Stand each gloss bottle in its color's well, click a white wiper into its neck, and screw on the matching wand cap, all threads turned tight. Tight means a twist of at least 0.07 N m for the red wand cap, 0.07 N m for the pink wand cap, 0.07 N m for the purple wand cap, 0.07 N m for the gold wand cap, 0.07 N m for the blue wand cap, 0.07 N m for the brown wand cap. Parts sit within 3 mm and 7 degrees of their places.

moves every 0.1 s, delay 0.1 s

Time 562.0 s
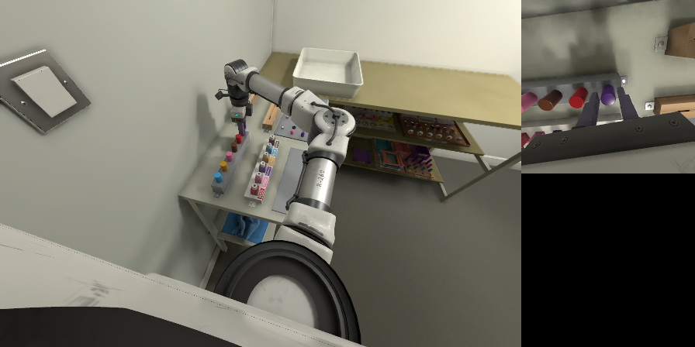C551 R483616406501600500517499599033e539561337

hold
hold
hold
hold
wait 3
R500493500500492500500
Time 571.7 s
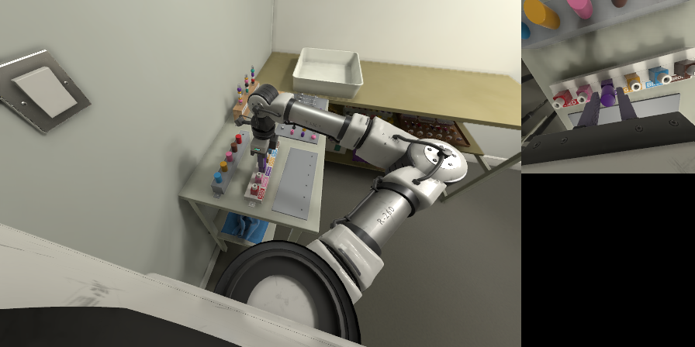C551 R502614360501600500521499598030e575560307

R500501500500437500500
R500500500500437500500
R500500500500437500500
R500500500500438500500
R500500500500438500500
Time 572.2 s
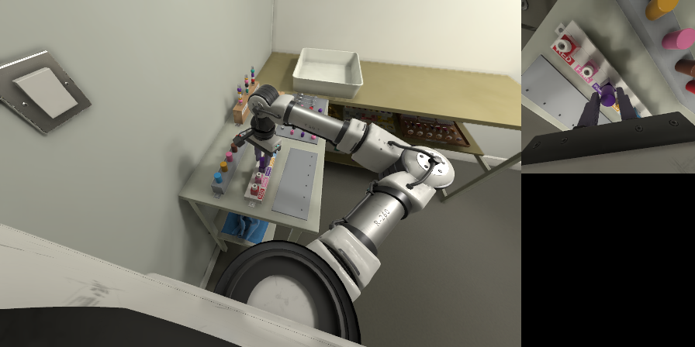C551 R502614360500600500421500561030e575565308

R500500500500437500500
R500500500500437500500
R500500500500439500500
R500500500500446500500
R500500500500456500489
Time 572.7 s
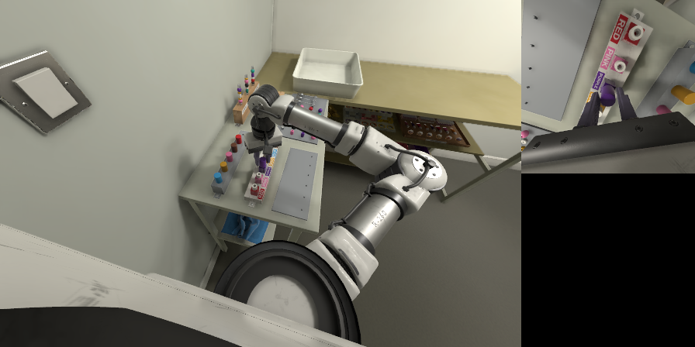C551 R502614360500600500410500457030e575568308

R500500500500474500500
Re499503501
hold
R500500500500503500500
R500500500500516500500
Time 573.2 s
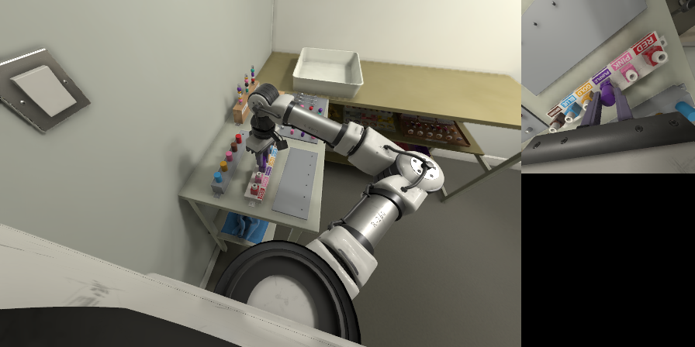C551 R502613360500600500435500424023e574569309

R500500500500532500500
R500500500500548500500
R500500500500558500500e502497498
R500500500500562500500
R500501500500562500500
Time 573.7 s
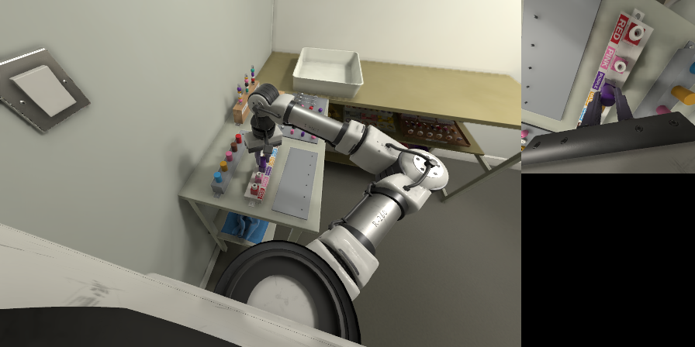C551 R502614360500600500403500477023e575567308

R500501500500562500500
R500500500500563500500
R500501500500563500500e499495500
R500501500500563500500
R500501500500563500500
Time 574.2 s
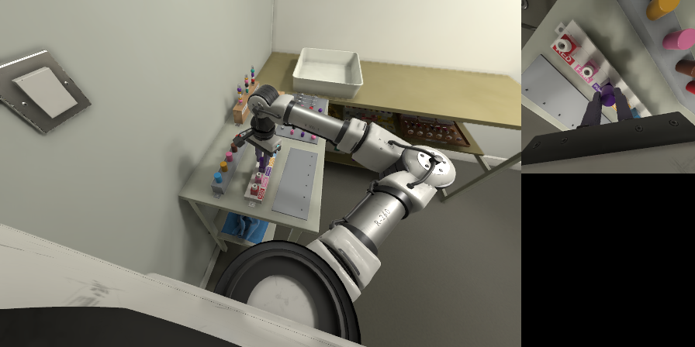C551 R502614360501600500436500577023e575564308

R500501500500563500500
R500501500500563500500
R500501500500563500500e500493499
R500501500500562500500
R500501500500562500500
